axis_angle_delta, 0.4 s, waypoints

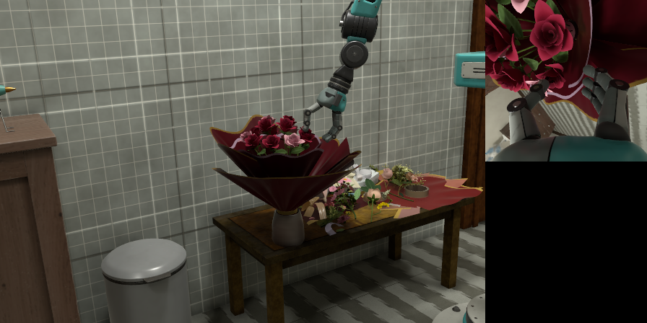R 324 479 342, 15 44 -89, -37 -81 -46, 49, tips 0 -33 122, 19 30 123, 0 31 123, -19 30 123. Camera -714 1235 604, 86 -43 -25, -46 -89 -6

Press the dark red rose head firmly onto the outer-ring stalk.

position: -0.1 -0.2 -0.9; rotation: -0.85 0.51 -0.12 1.4; gripper: 3.4; thumb: 0.0 0.7 0.0; index: 0.0 0.0 0.0; middle: 0.0 0.0 0.0; ring: 0.0 0.0 0.0
